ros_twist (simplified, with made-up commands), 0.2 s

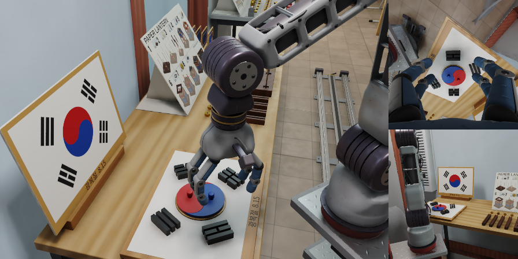R 700 -55 183, 0 0 -100, 99 -17 0, 80, tips 18 -48 147, 18 48 147, -18 48 147, -18 -48 146. Base. Camera 1004 362 666, -41 -72 -57, -87 49 0

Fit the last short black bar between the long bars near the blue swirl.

twist: {linear: {x: -0.003, y: 0.001, z: -0.007}, angular: {x: 0.00, y: 0.00, z: 0.00}}
gripper: {position: 0.080}
thumb: {thumb_x: 0.000, thumb_y: 0.000, thumb_z: 0.000}
index: {index_x: 0.000, index_y: 0.000, index_z: 0.000}
middle: {middle_x: 0.000, middle_y: 0.000, middle_z: 0.000}
ring: {ring_x: 0.000, ring_y: 0.000, ring_z: 0.000}
cmd_vel: {linear: {x: 0.000, y: 0.000}, angular: {z: 0.00}}
